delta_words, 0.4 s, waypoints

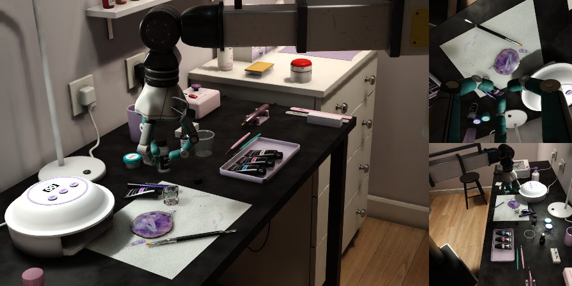R -118 474 1001, -8 100 -2, -99 -8 -8, 27, tips 0 -21 133, 19 10 133, -18 11 133. Camera 604, -2 41 91, 100 4 0

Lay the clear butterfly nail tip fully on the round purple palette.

R down 59 tipaway 0 close 1t500500500i500500500m500500500
